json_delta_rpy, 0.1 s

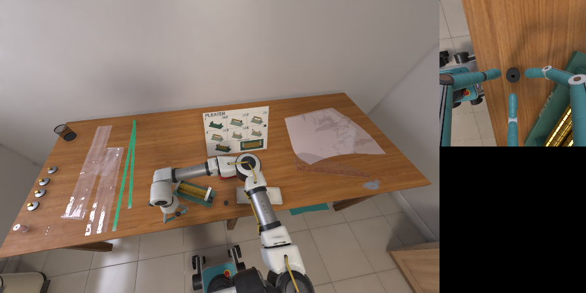R 423 165 844, 0 1 -100, 77 -64 0, 44, tips 0 -28 200, 24 14 199, -24 14 199. Camera 163 -17 1763, 57 -12 -82, -20 -98 0

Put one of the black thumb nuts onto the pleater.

{"arm": {"position": {"x": 0.1, "y": 0.1, "z": -4.0}}}
